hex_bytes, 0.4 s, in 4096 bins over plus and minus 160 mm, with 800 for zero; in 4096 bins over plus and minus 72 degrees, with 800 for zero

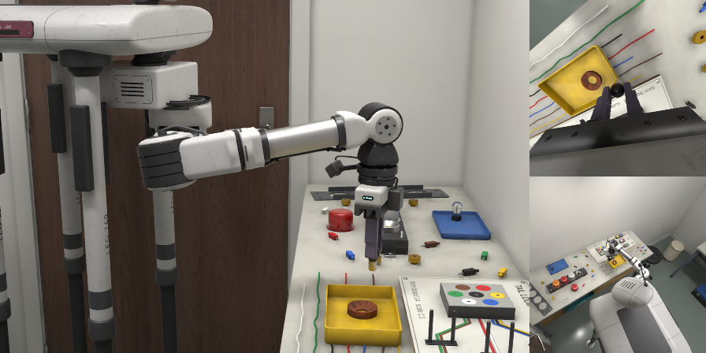R 191 430 1220, -1 100 0, 38 0 92, 23. Base. Camera 1389, 0 24 97, 100 0 0

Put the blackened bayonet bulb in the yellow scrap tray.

74D38287F7FE80389FD76800800800
